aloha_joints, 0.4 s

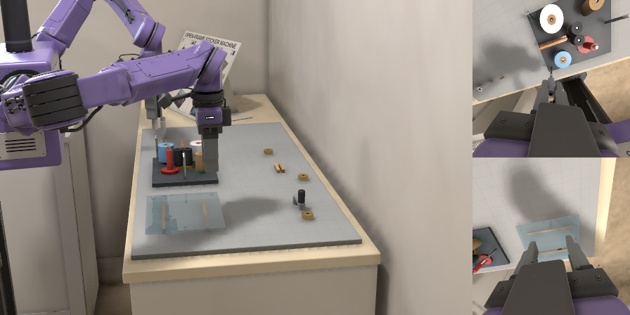R joints 138 73 50 114 -39 -111 78, 443 -342 144, 0 0 -100, -10 -99 0, 58. L joints 147 23 54 120 -24 -76 55, 365 54 154, 0 0 -100, -59 -81 0, 15. Torso joints 673. Base. Camera 230 -1585 574, 20 93 -32, 98 -22 -2
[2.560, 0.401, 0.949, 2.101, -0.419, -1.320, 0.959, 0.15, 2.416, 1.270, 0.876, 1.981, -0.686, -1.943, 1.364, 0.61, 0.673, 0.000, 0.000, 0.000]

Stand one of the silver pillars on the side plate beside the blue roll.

[2.541, 0.391, 0.935, 2.106, -0.451, -1.287, 0.956, 0.09, 2.416, 1.270, 0.876, 1.981, -0.686, -1.942, 1.363, 0.61, 0.673, 0.000, 0.000, 0.000]
